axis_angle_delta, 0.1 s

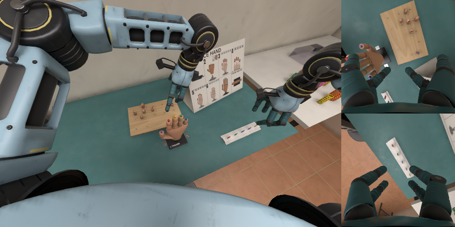R 391 -319 201, 0 0 -100, 100 -4 0, 45, tips 19 -31 131, 19 31 131, -19 31 131, -19 -31 131. L 441 29 231, -3 29 -96, 100 5 -1, 112, tips 19 84 122, 19 -84 122, -19 -24 131, -19 24 131. Base. Camera 124 5 568, 55 6 -83, 10 -99 0

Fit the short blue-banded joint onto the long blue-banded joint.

right position: 0.0 0.0 0.0; rotation: 0.94 0.30 -0.19 0.1; thumb: 0.0 -0.1 0.0; index: 0.0 0.1 0.0; middle: 0.0 0.1 0.0; ring: 0.0 0.0 0.0
left position: 6.4 1.5 -5.4; rotation: 0.12 -0.07 -0.99 14.2; thumb: 0.0 0.0 0.0; index: 0.0 0.0 0.0; middle: 0.0 0.0 0.0; ring: 0.0 0.0 0.0
base: 0.0 0.0 0.0
